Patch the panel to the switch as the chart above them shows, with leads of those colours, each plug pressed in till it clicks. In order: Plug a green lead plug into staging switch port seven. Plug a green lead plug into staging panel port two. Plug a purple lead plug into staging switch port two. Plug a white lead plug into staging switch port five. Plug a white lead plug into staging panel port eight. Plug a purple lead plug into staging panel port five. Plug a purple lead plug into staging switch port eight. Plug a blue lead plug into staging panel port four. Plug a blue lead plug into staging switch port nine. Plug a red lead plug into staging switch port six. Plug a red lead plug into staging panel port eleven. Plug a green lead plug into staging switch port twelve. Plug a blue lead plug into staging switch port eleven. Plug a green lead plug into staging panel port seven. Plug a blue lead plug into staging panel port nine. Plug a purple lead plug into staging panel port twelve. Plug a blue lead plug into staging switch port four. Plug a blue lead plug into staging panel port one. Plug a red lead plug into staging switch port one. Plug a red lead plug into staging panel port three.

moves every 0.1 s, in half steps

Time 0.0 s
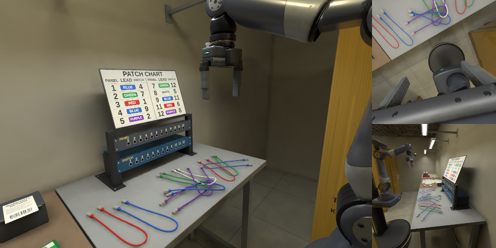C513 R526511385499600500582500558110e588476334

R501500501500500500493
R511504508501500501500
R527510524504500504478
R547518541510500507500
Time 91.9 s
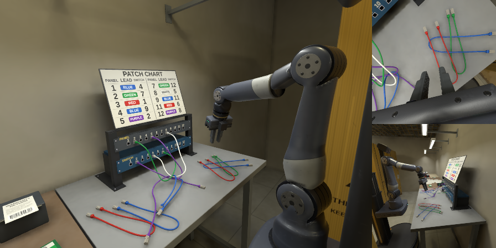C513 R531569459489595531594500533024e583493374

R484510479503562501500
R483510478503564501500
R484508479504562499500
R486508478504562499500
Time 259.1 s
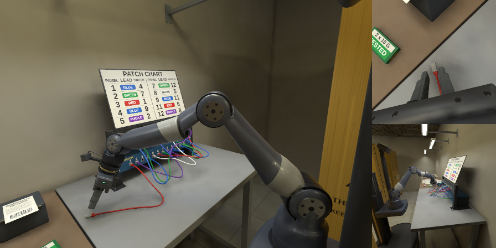C513 R416599393454587484468500595023e520519387

R500532500
R500532500499498503500
R503526501
R504524499
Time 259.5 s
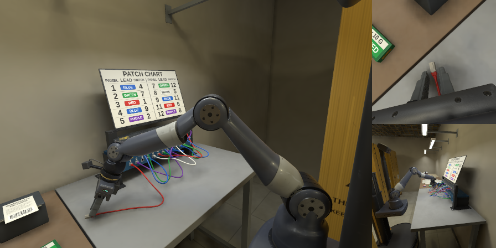C513 R415607393453587483466500594023e518522387

R503516501
R502508499
R502502499500500500478
hold
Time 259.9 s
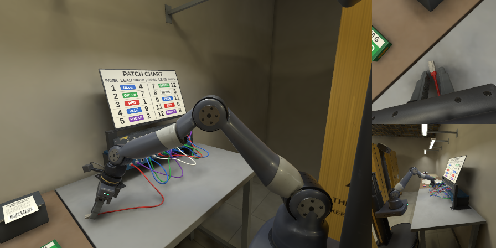C513 R415609393453587484466500594021e517522387

hold
hold
hold
hold
R503480501
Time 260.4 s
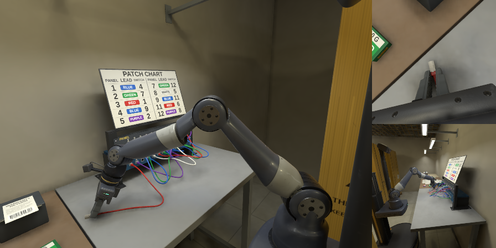C513 R415609393453587484467500594011e517522387

R504454502
R509426513500506500500
R517412522500512500500
R525404534500518500500
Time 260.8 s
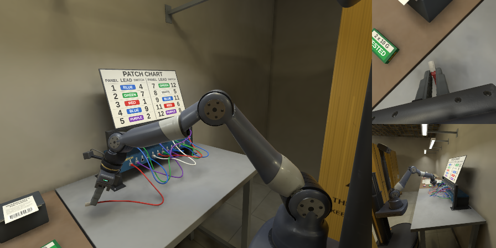C513 R417595396453587485471500596011e522517387

R532406541500522500500
R536406548500524500500
R537408552500524500500
R538412554498526501500
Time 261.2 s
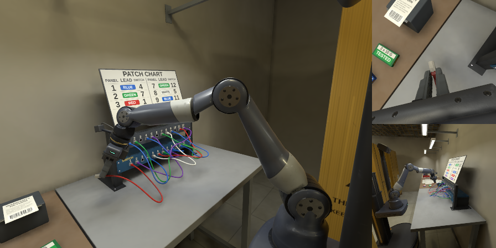C513 R424575406451587494488500599011e533509388

R542418556500528500500
R550426565501534502500
R554440575501538502500
R561460582500540500500
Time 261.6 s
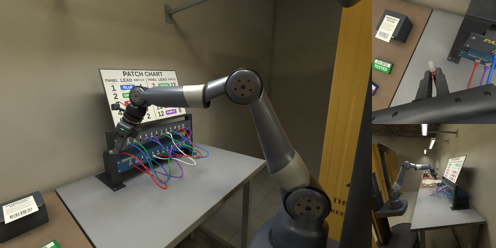C513 R434559420450586506513501599011e542504388

R565474589500544500500
R568486589501546502500
R568496589501544502500
R563504585500542500500
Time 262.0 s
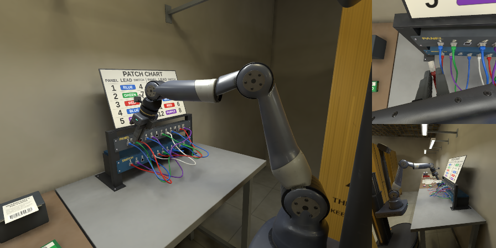C513 R448556439454586522545501589011e551500390

R551510577500538500500
R527520559500524500500
R507528543500514500500
R494534530
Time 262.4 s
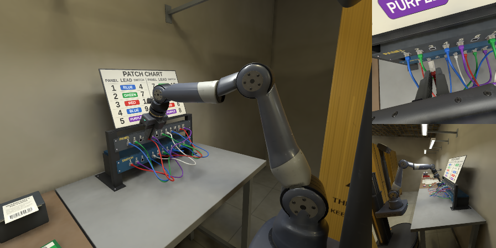C513 R455560453459586530562502578011e551501393

R488532518
R491520508
hold
hold
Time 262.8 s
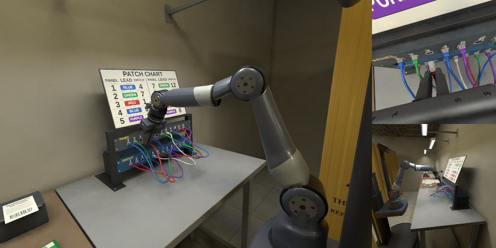C513 R453565455459586531563502578011e548503395

hold
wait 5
R496498505506500506500
R489494509510498508500
R489494512508498504500
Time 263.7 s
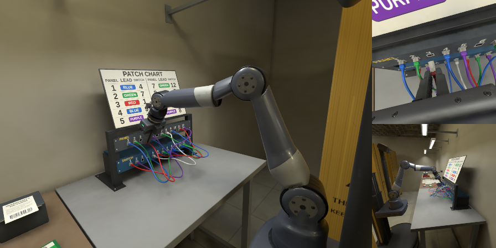C513 R451565456457584534562500578011e548502394

R489496512
R492498510
R494498506
R498500504
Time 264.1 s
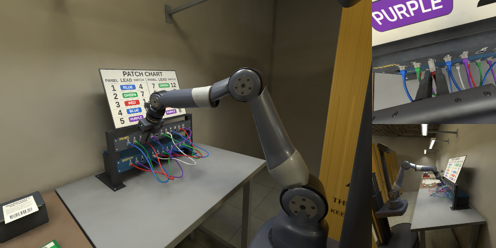C513 R449564458457583535562500579011e546503396

R499504506501500502500
R500504507
R502502511
R499500510499504498500
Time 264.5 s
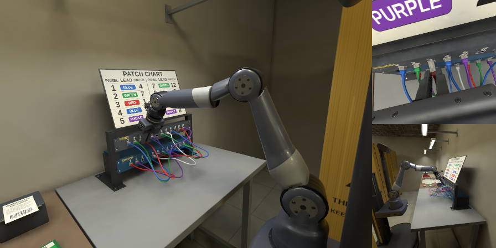C513 R450565459456583534561500579011e546503396

R496498508497510495500
R492498505493512493500
R488496508492512491500
R484496513496508493500
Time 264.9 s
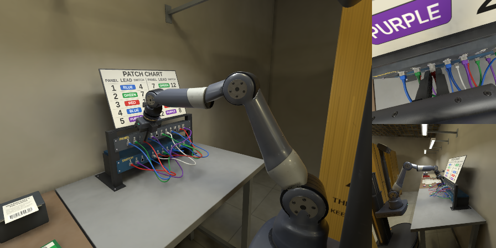C513 R448564460463587533567500574011e541507398

R484498515
R483498518
R485500514
R485500514
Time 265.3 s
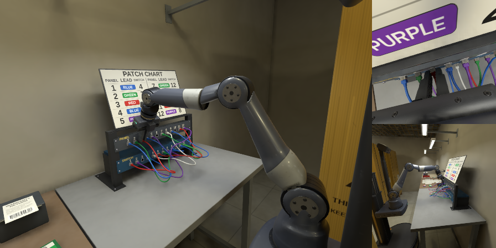C513 R447564461466588532568499573011e538509400

R487500513503500505500
R491500508
R498500504
R499500503
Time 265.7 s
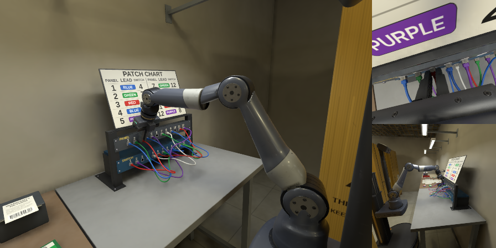C513 R447564461465588533569500573011e539508399

hold
hold
R498498504501500502510
R498498504501500502509
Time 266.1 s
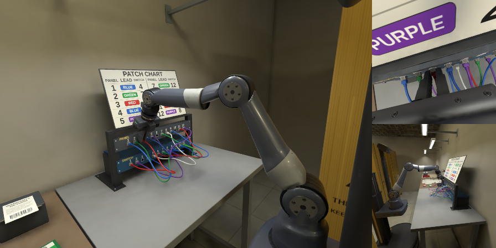C513 R447564461465588533569500573016e539508399

hold
hold
R504490495
R512472490
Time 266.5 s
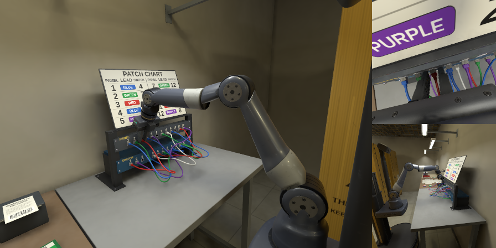C513 R447563461465587533569500573020e540508399

R527452487499498498500
R542436491495496496500
R558432505492494491500
R571438520488492486500
